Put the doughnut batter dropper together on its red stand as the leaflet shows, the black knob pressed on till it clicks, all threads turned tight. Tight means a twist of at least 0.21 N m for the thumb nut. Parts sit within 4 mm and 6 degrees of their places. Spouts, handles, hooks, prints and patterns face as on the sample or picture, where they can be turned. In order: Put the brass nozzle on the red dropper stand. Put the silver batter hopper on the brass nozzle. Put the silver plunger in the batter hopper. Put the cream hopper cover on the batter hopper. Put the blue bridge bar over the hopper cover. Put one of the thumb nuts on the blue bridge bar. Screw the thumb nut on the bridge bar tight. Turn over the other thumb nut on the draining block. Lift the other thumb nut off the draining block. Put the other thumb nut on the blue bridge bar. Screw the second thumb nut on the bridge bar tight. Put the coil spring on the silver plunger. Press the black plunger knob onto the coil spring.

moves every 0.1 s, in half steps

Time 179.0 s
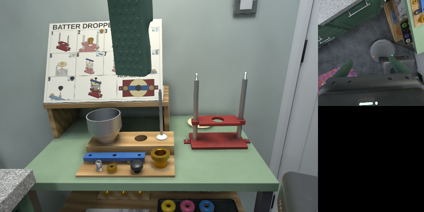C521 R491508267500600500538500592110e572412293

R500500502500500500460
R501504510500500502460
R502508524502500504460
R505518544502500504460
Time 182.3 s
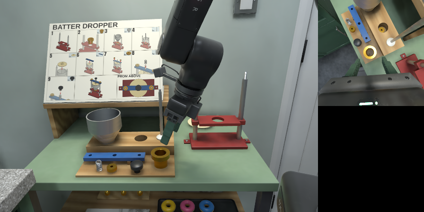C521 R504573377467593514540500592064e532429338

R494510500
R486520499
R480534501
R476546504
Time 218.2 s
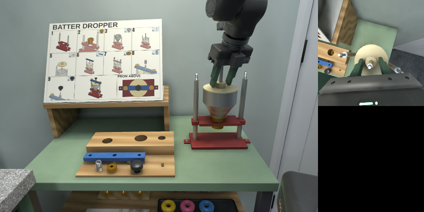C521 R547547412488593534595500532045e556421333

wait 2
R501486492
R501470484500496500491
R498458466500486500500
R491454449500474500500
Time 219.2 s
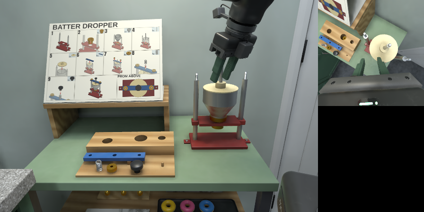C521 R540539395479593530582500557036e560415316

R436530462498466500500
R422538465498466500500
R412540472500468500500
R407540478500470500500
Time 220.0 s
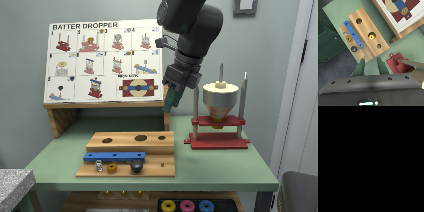C521 R506555385470593518551500586036e539423329

R408544490500478502500
R408546492500474502500
R412550492500470502500
R416554490500468500500
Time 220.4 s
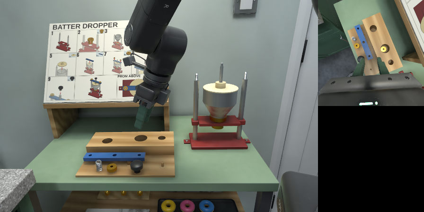C521 R483568384466593511530500595036e524432336

R428554491500468500500
R442550492500468502500
R464540496500472502500
R482528497500480502500
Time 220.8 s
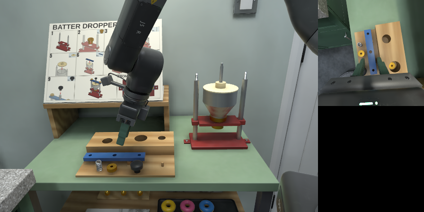C521 R470578383465593503510500600036e514442342

R494514498
R500504498500498500500
hold
hold
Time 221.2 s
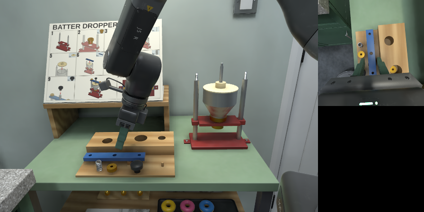C521 R469581382464593501503500600036e512444343

R496510500
R492522501
R486536501
R484542499
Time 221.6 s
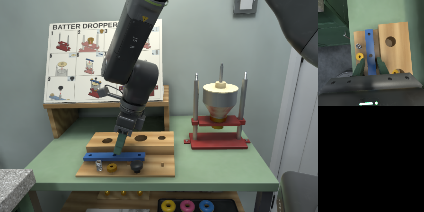C521 R466587383464593501503500600036e509448345

R486536499
R490524499
R496512498
hold
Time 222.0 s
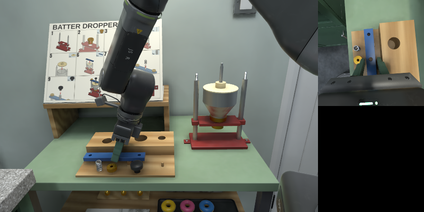C521 R464592383464593501503500600036e506453347

hold
R502498498500500500463
hold
hold
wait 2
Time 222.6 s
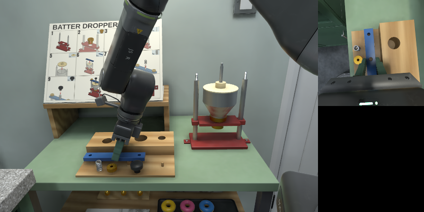C521 R464592383464593501503500600027e506452347

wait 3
R500482498
R502462498
R512434501
R524412506
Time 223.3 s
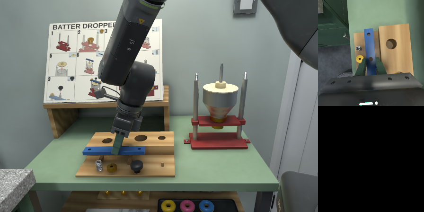C521 R465584383464593501503500600027e509447344

R535402510
R547406513
R559410516
R567414519
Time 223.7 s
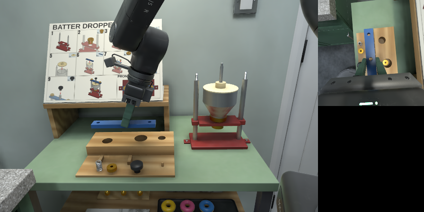C521 R473566386464593501503500600027e524433338

R571420521
R575424521
R579426523
R581428524
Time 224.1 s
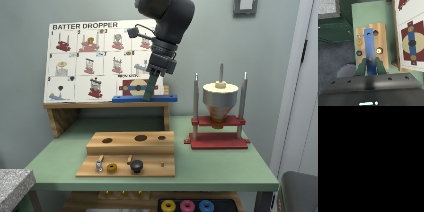C521 R492547391464593501503500600027e539424332

R581432524
R582434526
R584438528
R586442530
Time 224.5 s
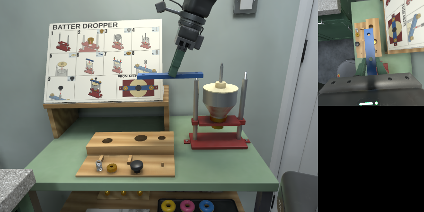C521 R510533397464593501503500600027e552419326

R588446532
R592450534
R594460535
R594468537
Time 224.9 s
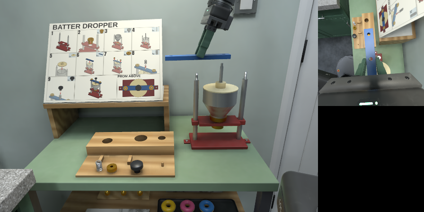C521 R530522404464593501503500600027e560417325

R590486536
R580504532
R551520520
R522528505
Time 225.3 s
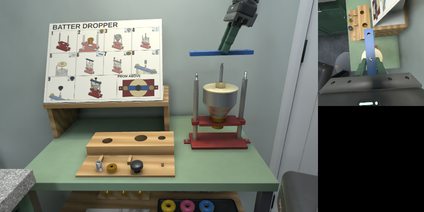C521 R547522411464593501503500600027e564419330

R504518498
R500506498
hold
hold
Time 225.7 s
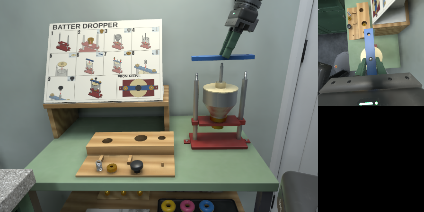C521 R548525411464593501503500600027e564420332

R500506498
R500514496
R500518496
R500516498
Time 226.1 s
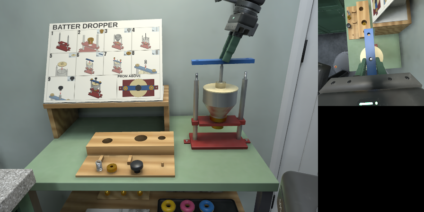C521 R548528411464593501503500600027e564420333

R500514498
R500512498
R500506498
hold
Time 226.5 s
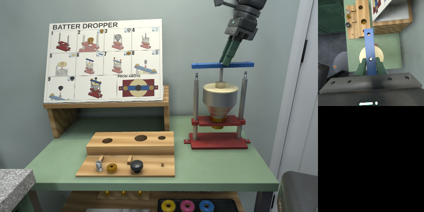C521 R548531411464593501503500600027e564421335

hold
R500508498
R500518498
R498520498
R498518498
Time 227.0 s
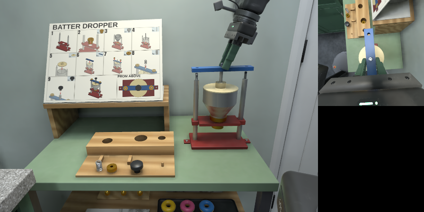C521 R548534411464593501503500600027e564422337

R500522498
R500526498
R500522498
R500516498
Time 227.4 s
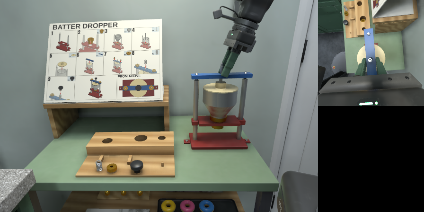C521 R548540411464593501503500600027e563423340

R500508496
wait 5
R500500498
hold
hold
R500500498500500500515
hold
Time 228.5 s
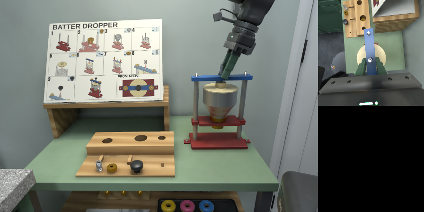C521 R548541411464593501503500600027e563424341

hold
hold
hold
R498500498
